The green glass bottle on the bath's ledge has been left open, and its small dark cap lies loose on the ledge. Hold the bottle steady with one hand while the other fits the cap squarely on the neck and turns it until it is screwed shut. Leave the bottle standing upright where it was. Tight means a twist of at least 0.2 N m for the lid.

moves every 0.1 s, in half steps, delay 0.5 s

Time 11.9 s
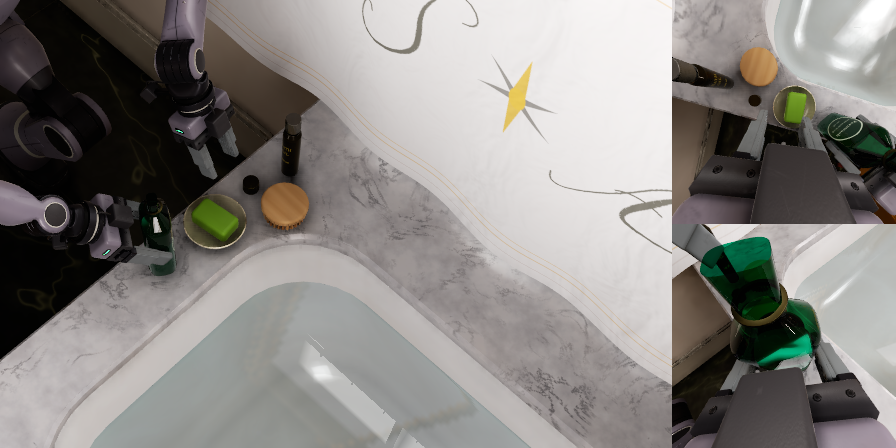C560 R456850436575563521526500404074e360769422 L481835465522597485450498413046e463768543

L504516504
hold
hold
hold
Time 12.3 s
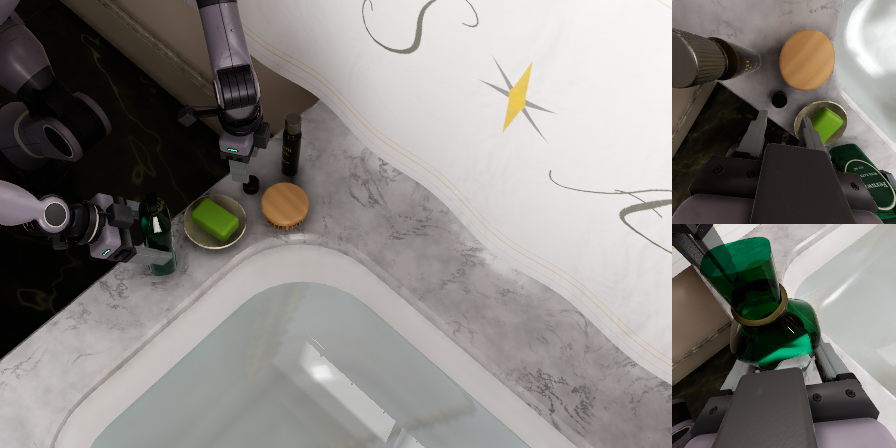C560 R456850436575563520526500404074e360769422 L489850473503600499480500402046e462777539

hold
L500506500
L502514498
L502526498
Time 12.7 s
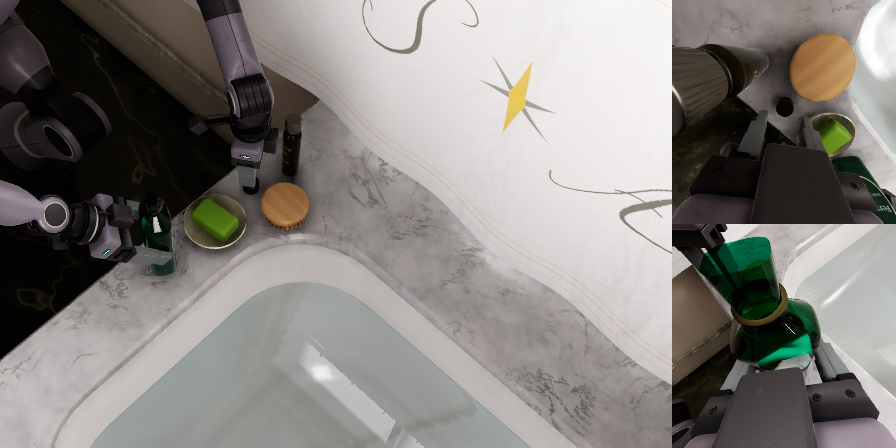C560 R456850436575563520526500404074e360769422 L491854475500600500485500401046e462780538

L502536498
L500540500
L500538500
L502532500
L500526500500500500460
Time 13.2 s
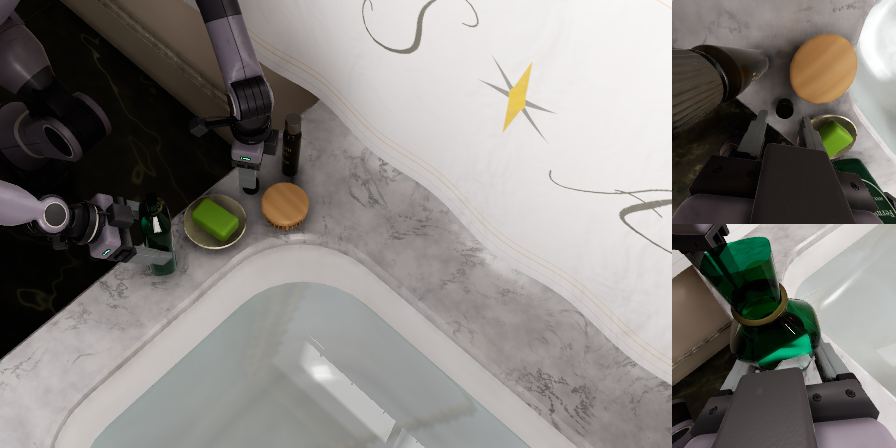C560 R456850436575563520526500404074e360769422 L491857474500600500485500401046e461782537

L500518498500500500460
L500512500500500500460
L500506500
L500502500500500500490
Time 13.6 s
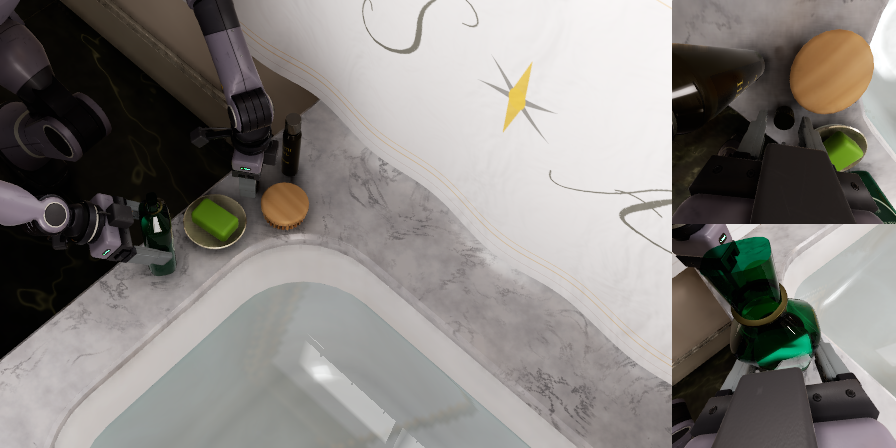C560 R456850436575563520526500404074e360769422 L491864474500600500485500401046e460786535

L500502500500500500490
L500502500500500500490
hold
hold
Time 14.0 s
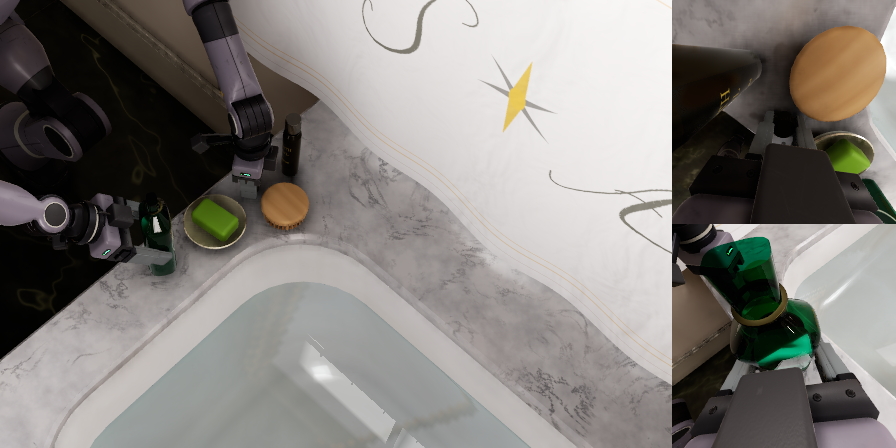C560 R456850436575563520526500404074e360769422 L491867474500600500485500401029e459788534

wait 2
L500490500
L500474500500498500500
L500450498500488500500e509464507
L495438493500472500500
L488434487498444500500
L482440484498422500500
L482444480500408500500
L479448478500402500500
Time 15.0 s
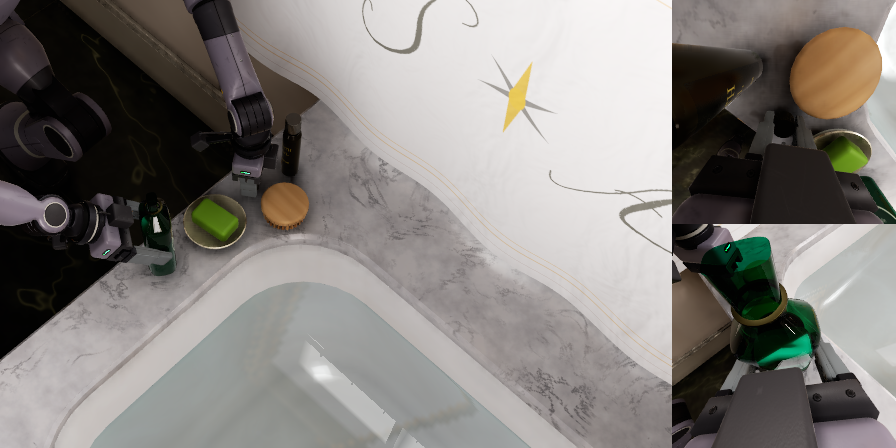C560 R456850436575563520526500404074e360769422 L491864474500600500487500401029e460785535

L479448478500400500500
L479448478500400500500
L479448476500398500500e486460485
L479448478500398498500e486460487
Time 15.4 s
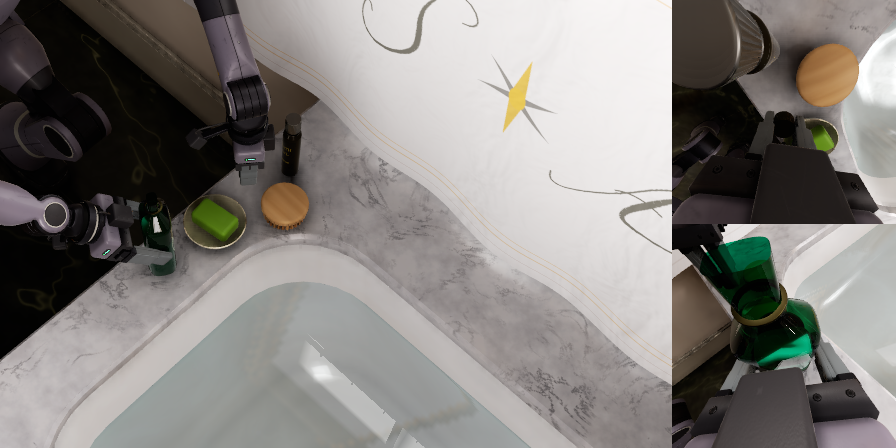C560 R456850436575563520526500404074e360769422 L488851472500600499530499405029e461777535

L479446478500400498500
L477448478498400500500
L480448480498398500500
L480448480500400500500
